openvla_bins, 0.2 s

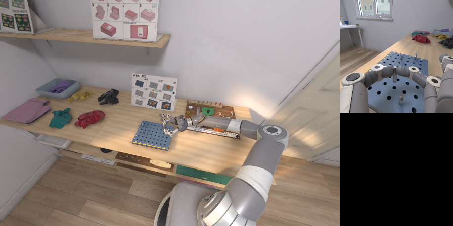R -46 109 815, -97 22 -2, -18 -72 67, 2, tips 0 -16 158, 30 105 171, 0 10 160, -30 106 171. Base. Camera 758, 0 -69 -72

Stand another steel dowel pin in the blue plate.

128 136 137 127 128 129 0 128 128 128 128 128 128 128 128 128 128 128 128 128 128 128
